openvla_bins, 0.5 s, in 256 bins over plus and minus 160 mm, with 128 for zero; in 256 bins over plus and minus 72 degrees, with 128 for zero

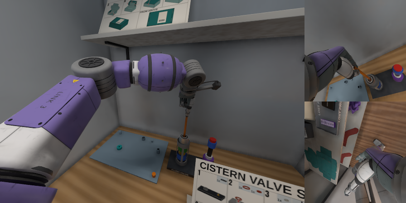R 121 686 136, -75 -11 66, 22 90 39, 96, tips 15 -12 123, 21 106 124, 4 106 125, -13 107 122. L 168 58 495, 0 94 34, -21 34 -92, 0, tips 16 -38 123, 17 -57 125, 7 -45 63, -10 -43 56. Base. Head 35 20. Camera 1368, 0 -94 -34

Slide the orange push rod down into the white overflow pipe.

128 128 128 128 128 128 255 128 128 128 128 128 128 128 128 128 128 128 128 128 185 149 128 128 128 0 128 128 128 128 128 128 128 128 128 128 128 128 128 128 128 128 128
